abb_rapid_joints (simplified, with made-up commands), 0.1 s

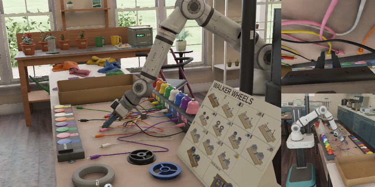R joints -91 51 101 -139 22 -25, 97 691 816, 23 68 -70, -95 32 0, 18. Torso joints 492. Base. Camera -1252 827 1302, 95 -20 -26, -22 -97 -4
MoveAbsJ [-91.5,51.4,101.2,-138.5,21.8,-25.4], v10, fine, tool0;
g_MoveTo 18.4;
Set_torso [491.9];
Set_base [0.0,0.0,0.0];

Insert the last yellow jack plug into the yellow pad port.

MoveAbsJ [-91.4,51.5,101.2,-138.4,21.3,-25.5], v30, fine, tool0;
g_MoveTo 0.2;
Set_base [-0.2,0.0,0.0];
